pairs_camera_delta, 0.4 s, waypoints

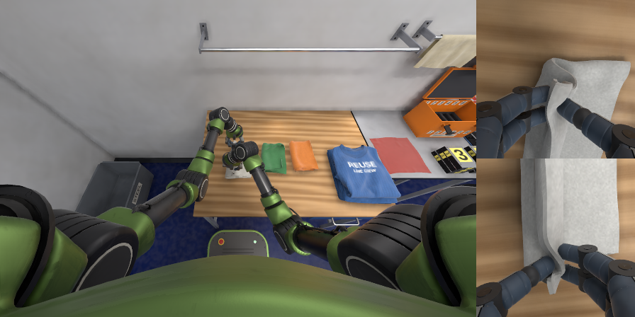R -25 46 859, 5 34 94, 100 0 -5, 3, tips 0 -9 143, 12 11 145, -12 10 145. L -21 -82 933, -2 50 87, 100 3 1, 4, tips 0 10 142, 12 -11 145, -12 -11 145. Base. Head 0 60. Camera 1681, 0 -50 -87

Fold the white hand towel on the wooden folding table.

R: position x=+34 y=+5 z=+11 rotation rx=-0.1 ry=-2.5 rz=+1.4 grip=-3 thumb thumb_x=+0 thumb_y=+11 thumb_z=-5 index index_x=+0 index_y=-9 index_z=-4 middle middle_x=+0 middle_y=-9 middle_z=-4 | L: position x=+33 y=+4 z=+10 rotation rx=+0.0 ry=-2.6 rz=+1.4 grip=-4 thumb thumb_x=+0 thumb_y=-25 thumb_z=-15 index index_x=+0 index_y=+22 index_z=-11 middle middle_x=+0 middle_y=+22 middle_z=-11 | base forward=+0 left=+0 turn_left=+0.0
